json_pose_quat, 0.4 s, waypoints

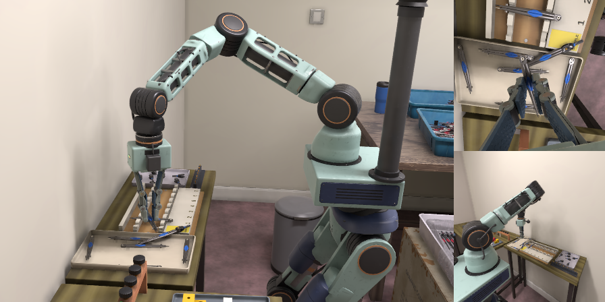R 512 207 900, 0 1 -100, -92 -40 -1, 13. Base. Camera 300 1355 1471, 2 -94 -33, -100 -3 4
{"arm": {"position": [0.512, 0.207, 0.900], "rotation": [0.005, -0.837, 0.547, 0.002], "gripper": 0.013}, "base": [0.000, 0.000, 0.000]}

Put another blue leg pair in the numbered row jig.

{"arm": {"position": [0.511, 0.158, 0.899], "rotation": [0.006, -0.647, 0.762, 0.004], "gripper": 0.009}}
